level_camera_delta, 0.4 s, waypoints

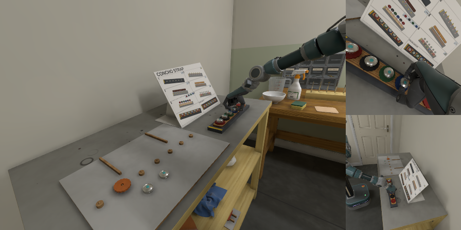R 296 326 797, 0 100 0, -76 0 65, 14, tips 17 27 107, 18 66 108, 6 45 62, -10 42 56, -22 42 51. Base. Camera 352, -3 37 93, 100 9 0

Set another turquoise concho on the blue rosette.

R500501500500500500498t500500501i500499500m500500500r500500500l500500500 B500500500
